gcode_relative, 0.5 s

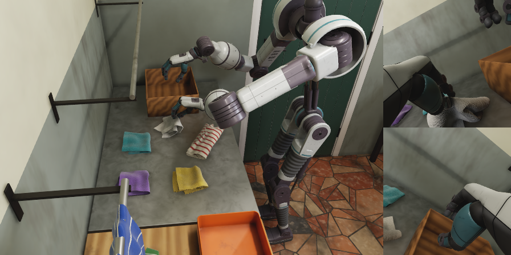R 622 -284 1026, 34 0 -94, 94 0 34, 44, tips 21 26 153, 30 90 155, 6 91 154. L 615 -96 908, 61 -13 -78, -79 -7 -61, 0, tips 17 -45 153, 34 -61 155, 5 -65 155. Base. Camera 666 1351 1913, -7 -79 -60, -100 10 -1

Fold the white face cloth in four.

T2 G91 G1 X-33.5 Y-0.9 Z-32.4 A1.1 B2.0 C1.0 S0.0
